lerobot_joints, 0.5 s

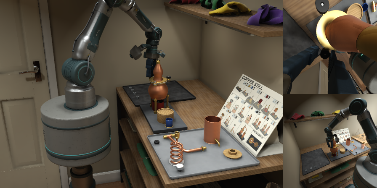R joints -28 27 105 -1 57 -100, 459 226 229, -14 -10 -99, -76 -62 17, 34. Torso joints 272. Base. Camera -52 -1567 825, 23 90 -36, 97 -26 -2
{"j1.pos": -28.3, "j2.pos": 27.3, "j3.pos": 105.5, "j4.pos": -1.2, "j5.pos": 56.9, "j6.pos": -100.0, "grip.pos": 37, "t1.pos": 272.0, "forward.pos": 0.0, "left.pos": 0.0, "turn_left.pos": 0.0}

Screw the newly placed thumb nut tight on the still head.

{"j1.pos": -30.7, "j2.pos": 25.9, "j3.pos": 107.9, "j4.pos": -10.4, "j5.pos": 52.4, "j6.pos": -139.5, "grip.pos": 37, "t1.pos": 272.0, "forward.pos": 0.0, "left.pos": -0.2, "turn_left.pos": 0.0}
